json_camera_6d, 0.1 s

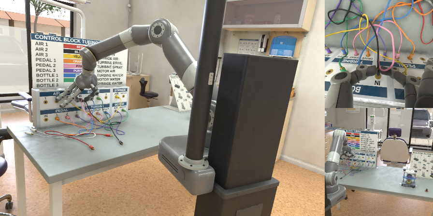R -430 -39 1261, -30 79 53, -74 16 -65, 5, tips 0 -16 158, 30 125 157, 0 12 161, -30 124 158. Base. Camera 1283, 10 -97 -24
{"arm": {"position": [-0.430, -0.039, 1.261], "rotation": [0.598, 0.594, -0.538, -0.741, 0.156, -0.653], "gripper": 0.005, "thumb": [0.000, -0.016, 0.158], "index": [0.030, 0.125, 0.157], "middle": [0.000, 0.012, 0.161], "ring": [-0.030, 0.124, 0.158]}, "base": [0.000, 0.000, 0.000]}

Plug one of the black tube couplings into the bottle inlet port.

{"arm": {"position": [-0.434, -0.040, 1.266], "rotation": [0.597, 0.598, -0.535, -0.741, 0.156, -0.653], "gripper": 0.000, "thumb": [0.000, 0.000, 0.148], "index": [0.030, 0.125, 0.156], "middle": [0.000, -0.014, 0.143], "ring": [-0.030, 0.127, 0.155]}, "base": [0.000, 0.000, 0.000]}
